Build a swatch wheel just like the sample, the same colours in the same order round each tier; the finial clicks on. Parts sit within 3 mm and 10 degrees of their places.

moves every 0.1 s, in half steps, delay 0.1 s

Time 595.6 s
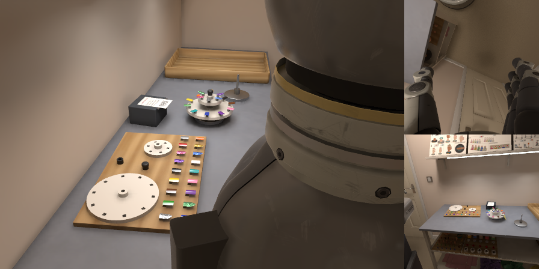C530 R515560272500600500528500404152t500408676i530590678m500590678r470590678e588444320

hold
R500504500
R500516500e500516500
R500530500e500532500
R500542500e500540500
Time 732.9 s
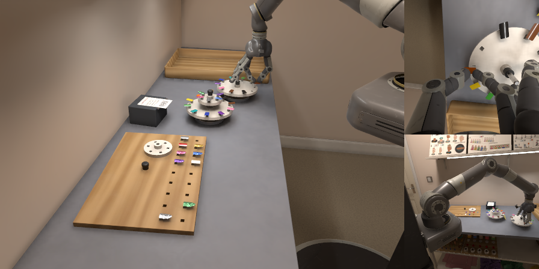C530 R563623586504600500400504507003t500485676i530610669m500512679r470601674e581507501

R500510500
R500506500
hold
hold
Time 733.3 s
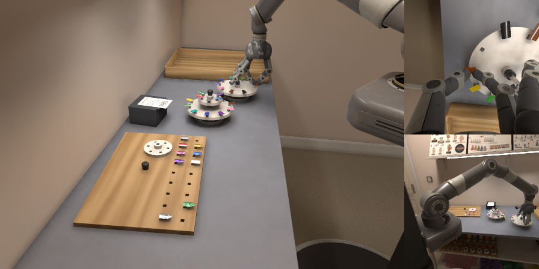C530 R563624586504600500400504507003t500485676i530610669m500512679r470601674e581508502

R500500508500490500500
R501500516500478500500
R497500528500462500500
R494500536500448500500
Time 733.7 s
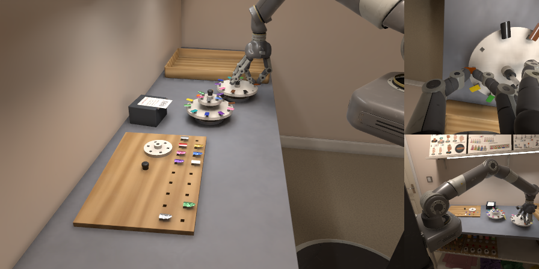C530 R563624588504600500400504495003t500485676i530610669m500512679r470601674e582509503

R490500539500444500500
R488500537500446500500
R487500529500458500500
R491500518500472502500
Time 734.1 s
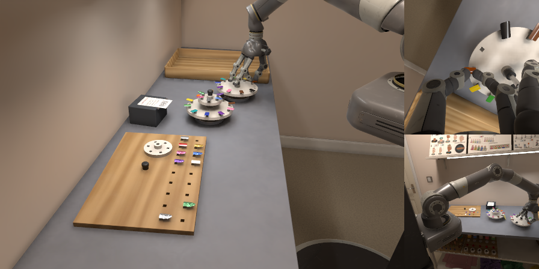C530 R561624597504600502412505453003t500485676i530610669m500512679r470601674e587518509

R494500508502486502500t500503498i500505496m500496497r500506497
Rt500498499i500509493m500502498r500515490
R500498500t500495500m500506500r500520486
Rt500494500i500508494m500506500r500518486
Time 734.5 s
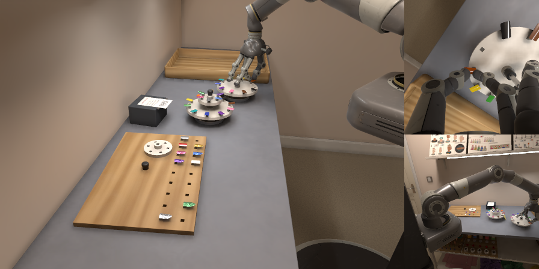C530 R560624598504600503415504447006t500484676i530614666m500513677r470613666e587518510

hold
Ri500505496
Rt500499500i500505496
Ri500505495
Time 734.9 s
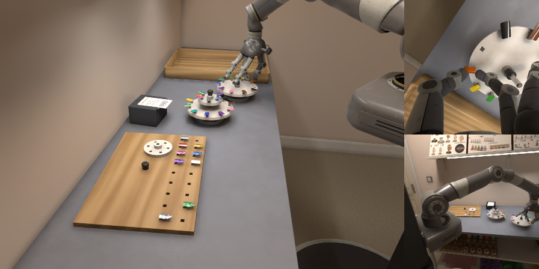C530 R560624598503600503415504448015t500480676i530620661m500518678r470624657e587518510

Ri500505495
Ri500505496
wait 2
R498480496
R493458486498502500500
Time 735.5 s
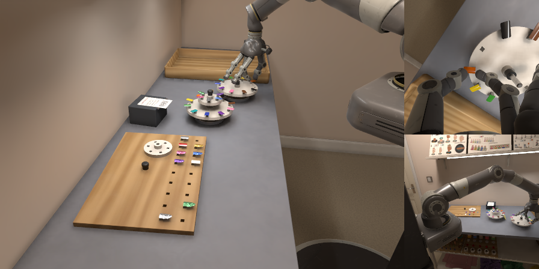C530 R560624598503600503415504448015t500480676i530624657m500518678r470625657e587518510

R476448459498506500500
R461452432498510500500e469428447
R448466410498512502500e461426436
R441478399498514502500e465432434
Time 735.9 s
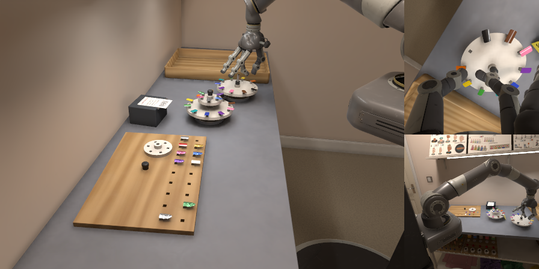C530 R555615590503600502413503451015t500480676i530625657m500518678r470625657e584506503

R441486395498514502500e469442433
R441488395498514502500
R441490395498516502500
R441490397498516502500
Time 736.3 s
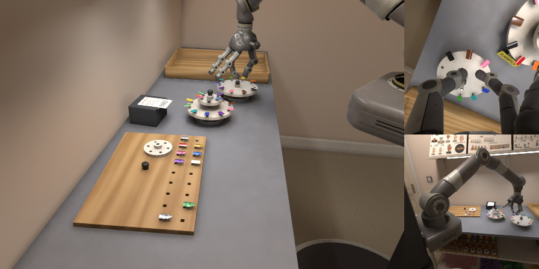C530 R540610564500600501407501463015t500480676i530625657m500518678r470625657e575490484

R439490397496514502500
R439490395496514502500
R441490395498514502500e477472433
R441492395498514504500e479476431
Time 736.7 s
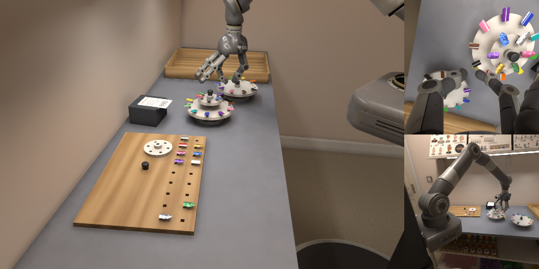C530 R527608540499600500403499474015t500480676i530625657m500518678r470625657e571482470

R441494395498514504500
R441500397498514502500
R441508397498514502500
R441518397500514502500
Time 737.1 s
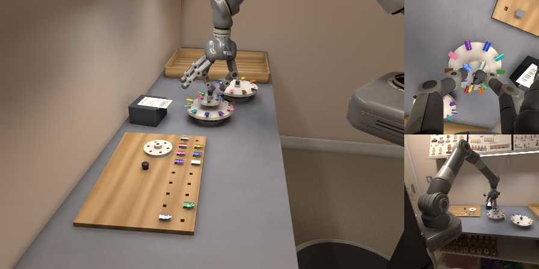C530 R515608520496600500401496484015t500480676i530625657m500518678r470625657e568479459

R443528399500514504500
R443538403498514504500e469516447
R447548404498514502500e463526448
R447554406500512502500e466530450
